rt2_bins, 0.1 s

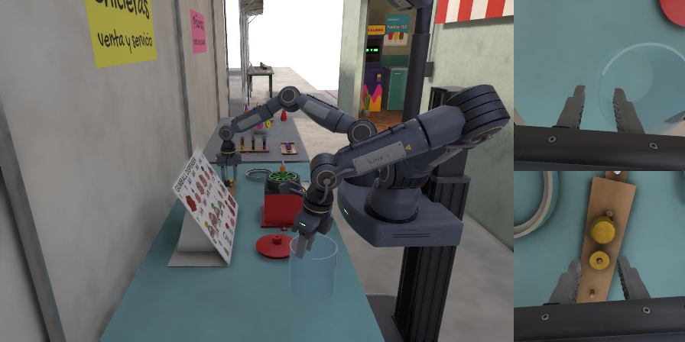R 612 -372 53, 0 0 -100, -97 -25 0, 43. L 369 390 153, 17 -13 -98, -58 -81 1, 33. Base. Camera 484 1148 641, 0 -94 -34, -100 1 -2

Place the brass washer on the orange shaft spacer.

0 128 128 127 128 128 128 156 128 128 128 128 128 128 179 128 128 128
